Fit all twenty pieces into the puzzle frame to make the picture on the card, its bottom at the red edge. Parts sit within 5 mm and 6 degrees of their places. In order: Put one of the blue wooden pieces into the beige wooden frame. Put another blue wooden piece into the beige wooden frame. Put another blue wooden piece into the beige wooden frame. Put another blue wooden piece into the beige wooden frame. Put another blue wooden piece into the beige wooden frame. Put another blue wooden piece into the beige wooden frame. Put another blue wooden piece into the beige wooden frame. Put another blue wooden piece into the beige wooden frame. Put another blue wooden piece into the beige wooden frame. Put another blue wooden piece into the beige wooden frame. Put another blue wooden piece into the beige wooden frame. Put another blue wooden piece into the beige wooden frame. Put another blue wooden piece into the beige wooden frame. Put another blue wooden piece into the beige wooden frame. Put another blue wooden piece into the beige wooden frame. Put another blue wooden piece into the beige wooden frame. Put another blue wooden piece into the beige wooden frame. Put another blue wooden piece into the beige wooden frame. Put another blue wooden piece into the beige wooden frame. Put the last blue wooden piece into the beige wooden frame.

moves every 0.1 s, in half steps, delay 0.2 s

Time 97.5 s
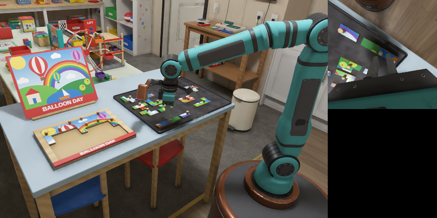C530 R513649491500600500491500400022

hold
R502498500
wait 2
R502514498
R500528500
R500536500
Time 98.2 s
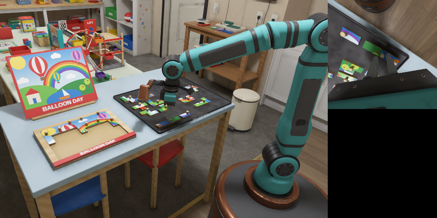C530 R515650491500600500490500400022

R500530500500500502496
R502520498
R504512498
R502504498500500500500
R502500500500500500482
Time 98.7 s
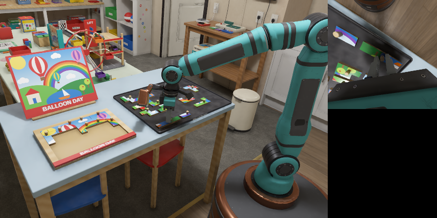C530 R514655491500600500490500400018

hold
hold
hold
R502494498
R502482498
R500466498
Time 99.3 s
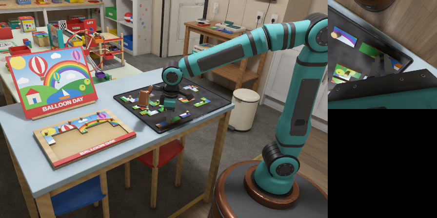C530 R515656491500600500490500400011

R491446493
R476434484
R446434465
R416442446
R391462428
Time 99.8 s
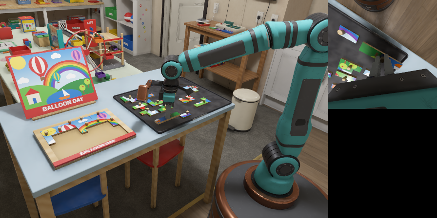C530 R512648490500600500490500400011

R376480420
R369492415
R365498415
R365500413
R365500415
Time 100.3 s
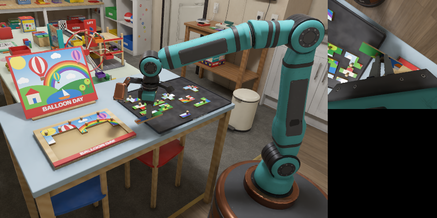C530 R490642476500600500490500400011

R371500419
R382500423
R408512441
R437524456
R468534477
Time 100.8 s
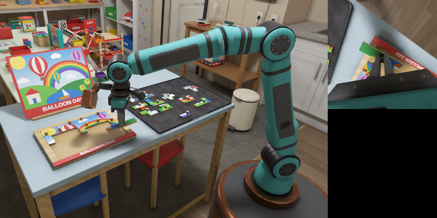C530 R464643461500600500490500400011

R487538489
R498532496
R500526498
hold
hold
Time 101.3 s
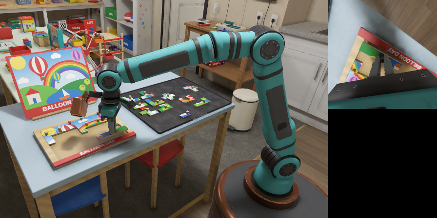C530 R458650457500600500490500400011

hold
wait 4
R502504500
R502512498
R504516498
R506516497
